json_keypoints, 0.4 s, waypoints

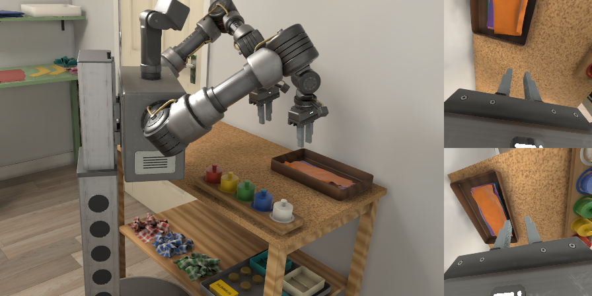R 528 -133 190, 15 8 -98, -87 -46 -17, 29. L 475 99 191, 16 8 -98, -87 -45 -18, 24. Base. Camera -91 -1386 687, 25 90 -36, 97 -24 6
{"right": {"points": [510.0, -142.1, 308.4, 549.7, -121.6, 194.4, 507.3, -143.7, 186.0]}, "left": {"points": [455.5, 89.2, 308.6, 455.5, 89.0, 186.6, 494.3, 109.1, 194.6]}, "base": [0.0, 0.0, 0.000]}

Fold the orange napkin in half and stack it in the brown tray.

{"right": {"points": [484.2, -141.8, 347.3, 553.4, -106.1, 238.8, 450.9, -159.8, 219.2]}, "left": {"points": [428.7, 88.9, 347.5, 398.8, 73.1, 219.2, 497.7, 124.2, 239.8]}, "base": [0.0, 0.0, -0.001]}
